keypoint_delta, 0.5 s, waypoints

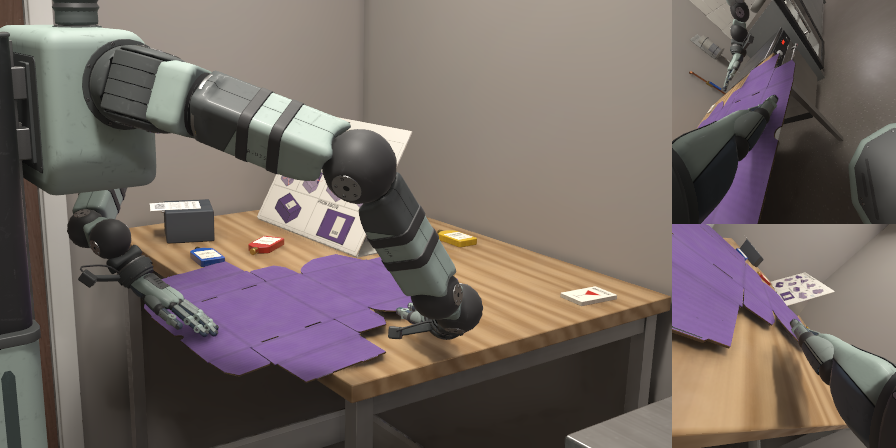R 142 548 1321, -8 92 37, -6 -38 92, 23, tips 46 87 63, 22 121 82, 4 126 90, -15 122 82. L -289 569 1397, 6 99 -12, -95 9 29, 25, tips 47 -87 63, 22 -121 81, 4 -129 85, -15 -122 82. Base. Camera 1307, 0 25 97, 100 -1 0

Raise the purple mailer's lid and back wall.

R496519556510502500494497505i500500500m500503497r501501500 L501518501504500498496501501i500500500m499501501r500500500 B500500500
